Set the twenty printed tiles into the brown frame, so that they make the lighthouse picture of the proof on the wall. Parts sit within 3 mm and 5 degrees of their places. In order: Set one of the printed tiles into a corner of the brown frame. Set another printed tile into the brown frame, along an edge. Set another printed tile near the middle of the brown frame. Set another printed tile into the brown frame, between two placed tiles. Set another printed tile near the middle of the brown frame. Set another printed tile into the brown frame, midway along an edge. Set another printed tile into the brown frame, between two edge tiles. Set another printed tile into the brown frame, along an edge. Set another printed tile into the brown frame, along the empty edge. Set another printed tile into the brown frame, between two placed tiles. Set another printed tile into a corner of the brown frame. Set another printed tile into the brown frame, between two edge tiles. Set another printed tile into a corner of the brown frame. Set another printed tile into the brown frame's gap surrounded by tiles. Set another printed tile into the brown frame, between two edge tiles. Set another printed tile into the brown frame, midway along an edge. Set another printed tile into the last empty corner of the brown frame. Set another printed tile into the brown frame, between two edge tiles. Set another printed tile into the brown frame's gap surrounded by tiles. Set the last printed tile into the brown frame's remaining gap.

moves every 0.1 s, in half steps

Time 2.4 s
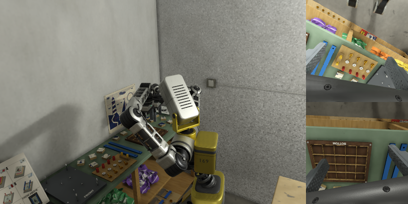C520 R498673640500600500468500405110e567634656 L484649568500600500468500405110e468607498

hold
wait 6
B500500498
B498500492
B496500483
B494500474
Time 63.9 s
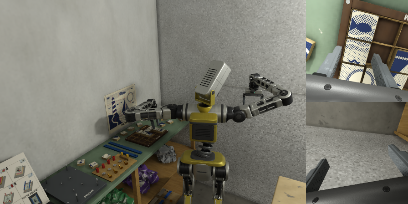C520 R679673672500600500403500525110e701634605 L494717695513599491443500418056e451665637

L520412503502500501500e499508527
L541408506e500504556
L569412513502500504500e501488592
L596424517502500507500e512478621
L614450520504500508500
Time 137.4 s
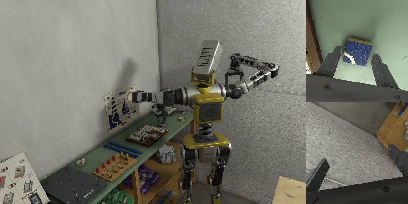C520 R653639705500600500401500489110e697600650 L506724722500600500576500565056e463642671

L500514500500500500479
L500506500
hold
L500504500
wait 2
L500494500
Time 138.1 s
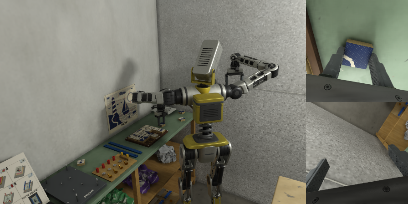C520 R653639705500600500401500489110e697600650 L506726722500600500576500565045e464643671

L498482499
L498462496500506500500
L496450489500514500500
L488460470500532500500
L480480451500554500500e470480461
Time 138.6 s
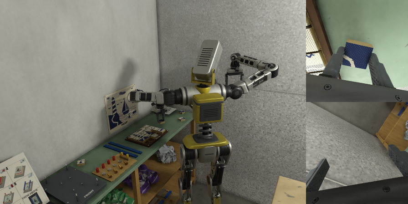C520 R653639705500600500401500489110e697600650 L504717717500600500587500550045e460639667

L472494432500574500500e463484446
L469498420500588500500e459484432
L465500415500594500500e463484428
L465500415498596499500e466486423
L465502415498596499500
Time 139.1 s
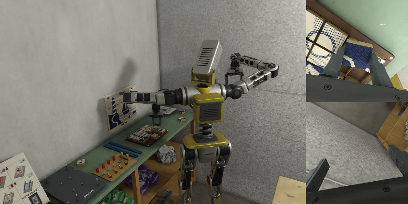C520 R653639705500600500401500489110e697600650 L496716697500600500597500477045e450635649

L465500415500596500500
L466500413499596502500
L466500413499598502500
L464500413500598500500
L464500413500596500500
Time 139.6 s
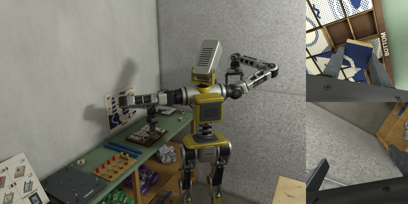C520 R653639705500600500401500489110e697600650 L486716671500600501534501406045e445633622

L465502415499596502500
L467502416499596502500e520482394
L467502419500592500500e530478397
L471502427500582500500e532470413
L478504447499560502500e523476447
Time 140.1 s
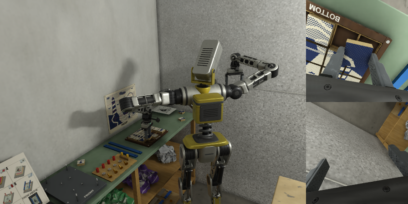C520 R653639704500600500401500489110e697600650 L478717650500600501455501411045e452626594

L486508469497538500500
L494508485498520499500
hold
L498502499
hold
hold
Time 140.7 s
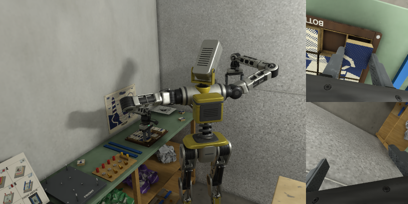C520 R653639705500600500401500489110e697600650 L476718647500600500444500417045e453624590

hold
L500508500
L501516498500500503500
L501522498
L500522500
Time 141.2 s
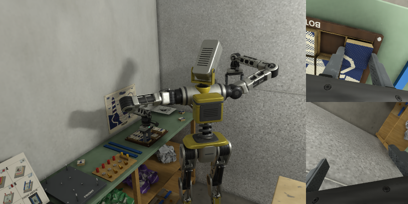C520 R653639705500600500401500489110e697600650 L476722647499600500444500417045e452625593

L500518500
L500512500500500500511
L500506500
hold
hold
L500498500
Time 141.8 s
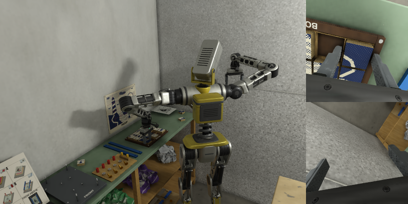C520 R653639705500600500401500489110e697600650 L476724647499600500444499417056e451626595

L500492500
L500484500
L494470498500498500500
L482462496502496501500e522492456
L458472492503492502500
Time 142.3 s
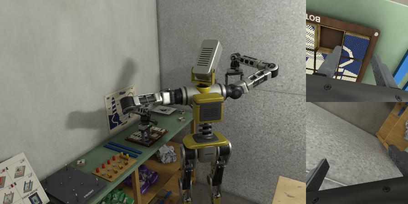C520 R653639705500600500401500489110e697600650 L474717646499600501446500416056e454624589

L433486488503488505500
L408496479504482508500
L391498474506480512500e528488461
L383500467506478512500e525492464
L383500465506478512500e520498475
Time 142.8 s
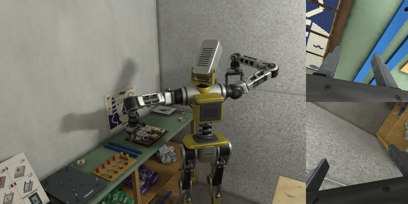C520 R653639705500600500401500489110e697600650 L446716639489599504461500408056e461621579

L384500463505478514500e514498483
L387500460505478514500e509504489
L388500455503478512500e504504495
L390500452503478512500e500504500
L393500449502478514500e497512500
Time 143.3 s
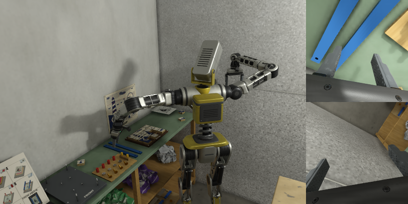C520 R653639705500600500401500489110e697600649 L416716627477597504481500402056e463621577

L395498446502478514500e495512503
L395500443502478514500e490516510
L397502440502478514500e487522513
L398500438502478514500e484524518
L400500432499478514500e484524520
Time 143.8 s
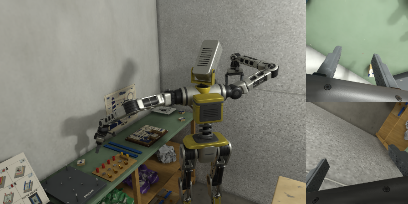C520 R653639705500600500401500489110e697600650 L390716613466594500500500400056e460626579

L402500431499478514500e480530525
Re502500501 L405500431497478513500e479536534
L418502436499480512500
L435504450498484509500
L459504468498490506500
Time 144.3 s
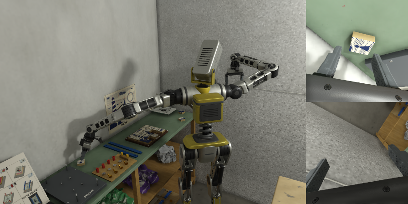C520 R653639705500600500401500489110e697600650 L366717594457590491520500402056e455636588

L480502484499496504500
hold
hold
hold
hold
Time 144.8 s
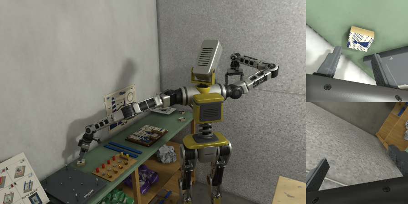C520 R653639705500600500401500489110e697600650 L364717593456589491521500402056e454637590

L501512498500502500500
L501524498500504500500
L500530500500504500500
L500530500e502530507
L500524500e503528505
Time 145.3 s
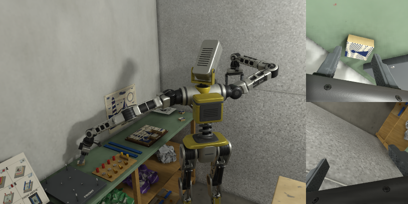C520 R653639705500600500401500489110e697600650 L365723593455589492518500402056e454642591

L501516498e502520504
Le502510501
L502502501
hold
L499500502500500500479
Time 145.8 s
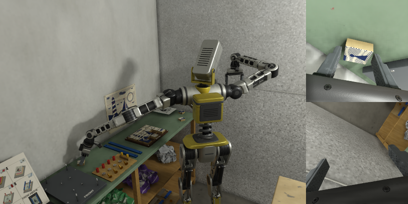C520 R653639705500600500401500489110e697600650 L365725593455589492518500402056e454645592

hold
hold
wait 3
L500490500
L500478500
L506462502
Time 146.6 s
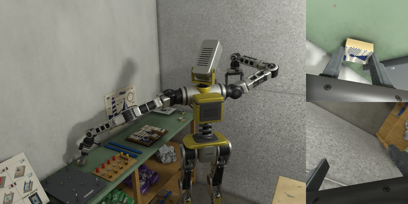C520 R653639705500600500401500489110e697600650 L365723593455589492518500402045e454643591

L517452508500498500500
L540462524500494500500
L562480541500488500500e518442464
Re500502500 L585494556500484500500e519448469
L604500566501482498500e518460474
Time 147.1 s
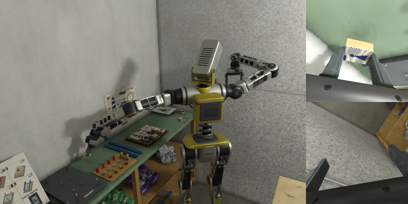C520 R653639705500600500401500489110e697600650 L378715601456589488526500403045e458628582

L611500572501482498500e515470481
L613500573501480498500e509484489
L613504573501480498500e502496497
L613504573500480500500e495502506
L613502573500480500500e486506517
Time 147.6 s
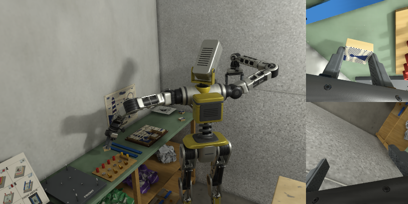C520 R653639705500600500401500489110e697600650 L408715621458589481542500409045e460624580

L613502573501480498500e478512531
L613502573500480497500e470516545
L614502571500480497500e466526560
L613502573501480498500e462524574
L611500572500480500500e462522594
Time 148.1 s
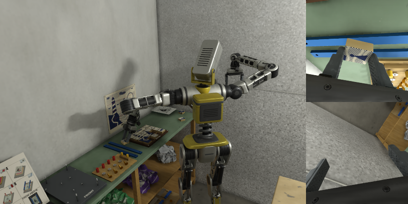C520 R653639705500600500401500489110e697600650 L439715640463589474558501419045e452629593

L613500570498480499500e464520611
L611500572498480499500
L611500572501480498500
L611500572501480498500
L611502572500480500500
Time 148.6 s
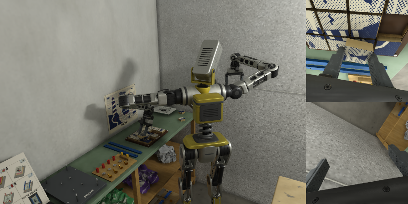C520 R653639705500600500401500489110e697600650 L469715660468589467572500430045e445633628

L611502572500480500500
L605502567501482498500e539508629
L594502558501484498500e543508607
L570506544501488498500
L543510529501492498500
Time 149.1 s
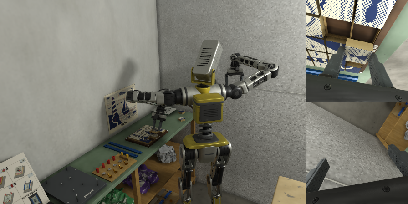C520 R653639705500600500401500489110e697600650 L495716676474589462582500442045e455637660

L519508515
L506506505500498500500
hold
hold
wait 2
L498508499
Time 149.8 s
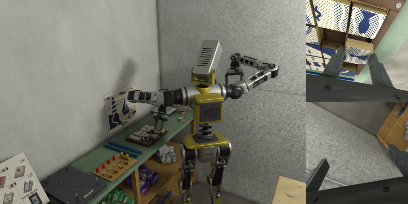C520 R653639705500600500401500489110e697600650 L498717678475589462583500444045e457638663

L500518500
L500524500
L500524500
L500518500
L500510500500500500511
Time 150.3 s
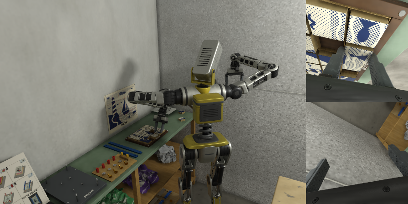C520 R653639705500600500401500489110e697600650 L497722678475589462583500444045e458640664

L500506500
hold
hold
L500498500
L500492500
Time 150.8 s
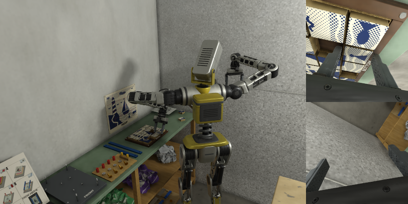C520 R653639705500600500401500489110e697600650 L497723678475589462583500444056e458640664

L502484501
L503474505501498498500
L510468513503494500500
L527474531505486497500
L545486553509476495500
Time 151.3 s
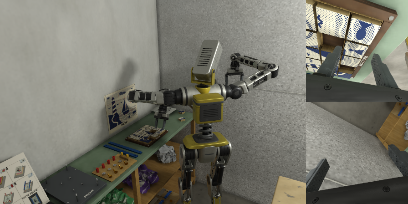C520 R653639705500600500401500489110e697600650 L500717681478590463586500448056e458638665

L562496574513466493500
L573500585516460492500
L578500592518458494500e545506550
L580500593518458496500e551502552
L580500593520456498500
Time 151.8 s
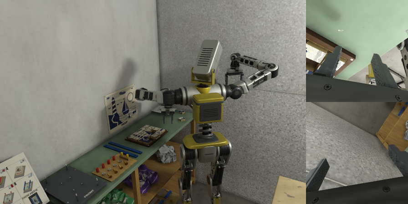C520 R653639705500600500401500489110e697600650 L522716707496596473599500486056e469640677

L580500593521456499500
L578500592521458499500
L577502593520458500500
L577502593520458503500
L577504590519458505500
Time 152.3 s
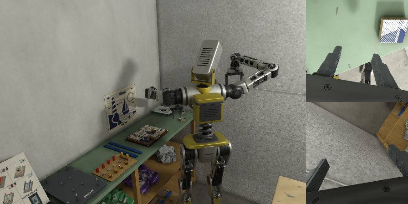C520 R653639705500600500401500489110e697600650 L541716729502599489597500523056e487642690

L567506577516464505500
L553510562513472505500
L532508540510482503500
L514506521506490502500
L504502508
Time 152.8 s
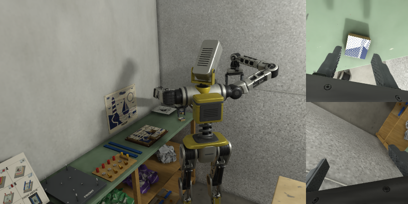C520 R653639705500600500401500489110e697600650 L553718744500600500589500545056e503644695

L502502501
hold
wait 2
L497508500
L496518502
L496526502
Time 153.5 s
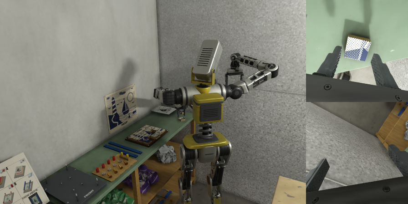C520 R653639705500600500401500489110e697600650 L553720744500600500589500545056e504645695

L499526502
L500520500
L501512498
L500506500
L500502500
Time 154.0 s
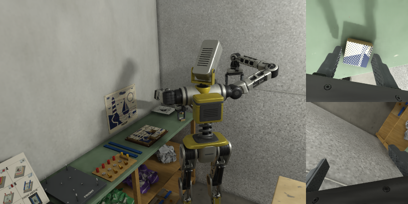C520 R653639705500600500401500489110e697600650 L553725744500600500589500545056e505648695

hold
L500500500500500500479
hold
hold
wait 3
L500490500
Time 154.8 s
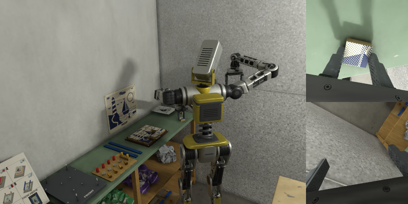C520 R653639705500600500401500489110e697600650 L553725744500600500589500545045e505648695

L500478500
L497460498500502500500
L489452489500506500500
L469462471500514500500
L450480456500522500500
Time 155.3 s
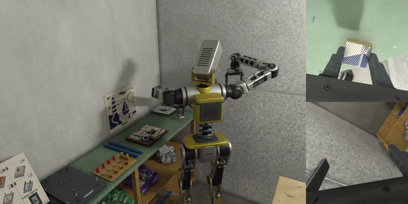C520 R653639705500600500401500489110e697600650 L550716741500600501592500540045e498642694

L430494440498532499500
L420500427497538500500
L413500422499540502500e405484446
L412500421500540500500e408480439
L412500421498540499500
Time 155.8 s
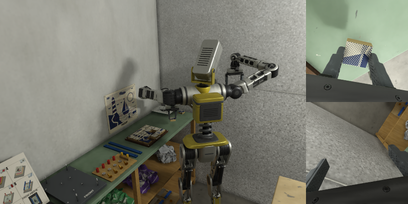C520 R653639705500600500401500489110e697600650 L528714722500600501600500507045e473638681

L413502420497540500500
L413500422499542502500
L413500422500542500500
L412500421500540500500
L413500422499540502500
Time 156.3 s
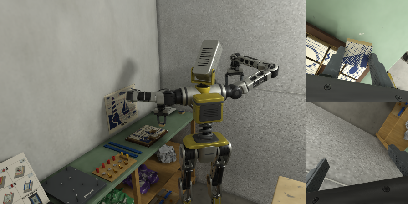C520 R653639705500600500401500489110e697600650 L504715701500600501595500469045e453635656

L420502427499538502500
L426504435499534502500
L445508450498524499500
L467510471500516500500
L484510488
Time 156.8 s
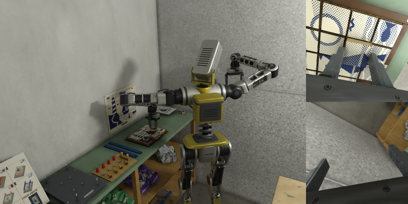C520 R653639704500600500401500489110e697600650 L488716686500600500583500445045e446633633

hold
L498502499
hold
hold
hold
L500508500
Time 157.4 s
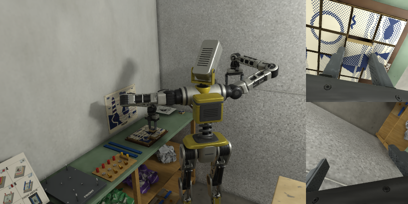C520 R653639705500600500401500489110e697600650 L487717685500600500583500444045e446633633

L502516501500502500500
L502520501
L500520500
L500516500
L500510500500500500511
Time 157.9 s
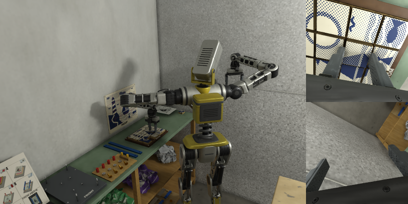C520 R653639705500600500401500489110e697600650 L487722685500600500582500443045e446635635

L499504502
hold
hold
L500498500
L500488500
L500472500
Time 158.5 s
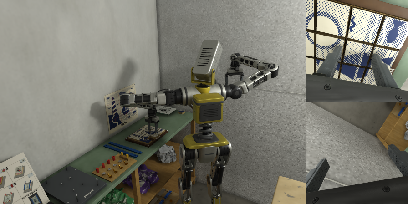C520 R653639705500600500401500489110e697600650 L487721685500600500582500443056e446635635

L500444500
L500418500
L500406500
L500410500
L500432500
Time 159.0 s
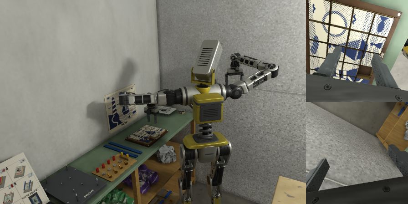C520 R653639705500600500401500489110e697600650 L487700685500600501582501443056e445631628

L500460500
L500482500
hold
hold
hold
B500500496
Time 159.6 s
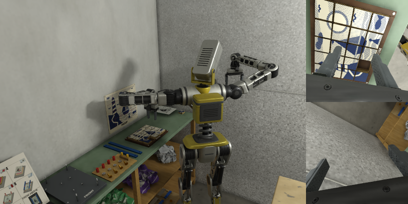C520 R653639705500600500401500489110e697600650 L487695685500600500582500443056e445630627

B500500484
B500500468
R503500500 L502500501 B500500453
L503500502 B500500441
R501500498 B500500434
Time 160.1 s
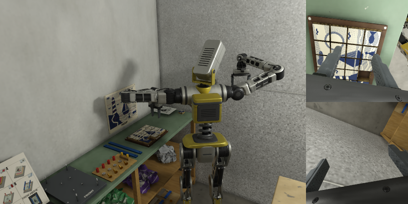C520 R664639693500600500400500503110e701601633 L497695697500600500574500433056e448630645

B500500432
B500500434
B500500441
B500500453
B500500468
